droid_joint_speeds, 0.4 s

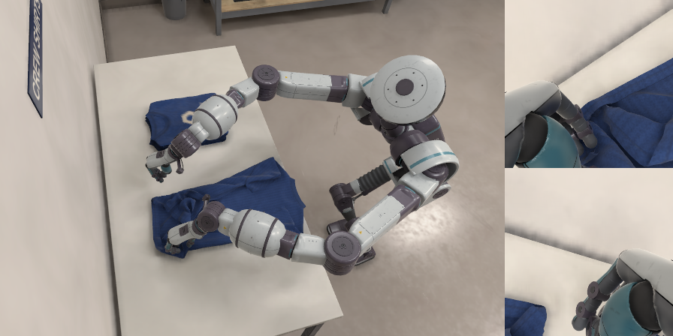R joints 130 22 -94 59 -119 73 -113, 1040 -153 104, -1 0 -100, 90 -43 -1, 0, tips 19 62 146, 35 55 152, 4 66 155. L joints 124 29 -93 68 64 -59 47, 1013 134 38, 0 -1 -100, -100 1 0, 25, tips 21 -35 153, 30 -81 155, 6 -81 154. Torso joints 292. Base. Camera 1028 815 1509, -21 -53 -82, -96 29 6

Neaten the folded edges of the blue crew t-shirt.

[0.00, 0.00, 0.00, 0.00, 0.00, 0.00, 0.00, 1.00, -0.008, -0.043, 0.022, 0.006, 0.033, 0.016, -0.001, 0.014, 0.007, -0.01, 0.00, 0.00, 0.01, -0.01, 0.01, 0.01, 0.79, 0.000, 0.000, 0.000, 0.000, 0.000, 0.000, 0.000, 0.000, 0.000, 0.000, 0.000, 0.000, 0.000]
